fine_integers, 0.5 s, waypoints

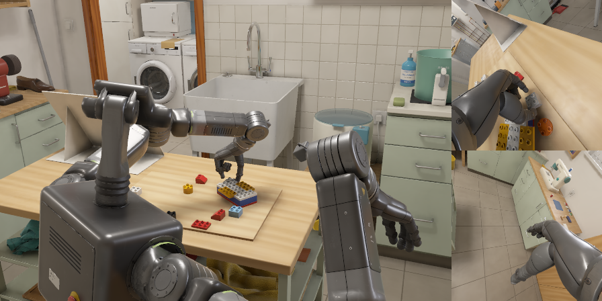R 330 -407 232, 0 0 -100, 98 -20 0, 96, tips 15 -12 123, 21 106 124, 4 106 125, -13 107 122, -28 104 102. L 623 302 42, 0 0 -100, 30 -95 0, 25, tips 15 -19 124, 15 -75 126, 7 -43 74, -10 -40 66, -21 -39 59. Base. Camera -296 -776 687, 60 71 -36, 76 -65 -3
33007,-40696,23181,-24278,-19885,-51,9600,1496,-1204,12306,2111,10566,12424,395,10634,12532,-1254,10669,12162,-2813,10437,10222,62337,30229,4156,31053,4727,4,2544,1465,-1883,12447,1484,-7527,12590,661,-4329,7423,-968,-4021,6567,-2147,-3920,5928,0,0,0

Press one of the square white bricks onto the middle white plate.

33030,-40689,23154,-24277,-19881,-44,9600,1492,-1200,12307,2113,10562,12425,393,10631,12533,-1256,10666,12164,-2814,10435,10224,62331,30238,3093,31045,4741,-4,1306,1472,-2631,12450,1491,-6315,12597,660,-4331,7435,-970,-4020,6578,-2111,-3927,5856,13,-3,-4
